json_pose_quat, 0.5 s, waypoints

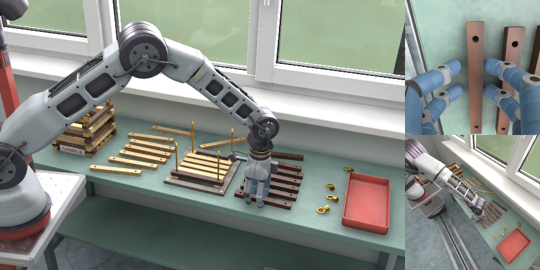R 925 238 735, 0 1 -100, 22 98 1, 26, tips 18 -21 146, 18 21 147, -18 21 147, -18 -21 147. Base. Camera 932 -828 1584, -13 85 -52, 99 16 0
{"arm": {"position": [0.925, 0.238, 0.735], "rotation": [0.002, 0.109, 0.994, 0.003], "gripper": 0.026, "thumb": [0.018, -0.021, 0.146], "index": [0.018, 0.021, 0.147], "middle": [-0.018, 0.021, 0.147], "ring": [-0.018, -0.021, 0.147]}, "base": [0.000, 0.000, 0.000]}

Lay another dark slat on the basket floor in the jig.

{"arm": {"position": [0.924, 0.238, 0.735], "gripper": 0.016, "thumb": [0.018, -0.016, 0.146], "index": [0.018, 0.016, 0.147], "middle": [-0.018, 0.016, 0.147], "ring": [-0.018, -0.015, 0.147]}}
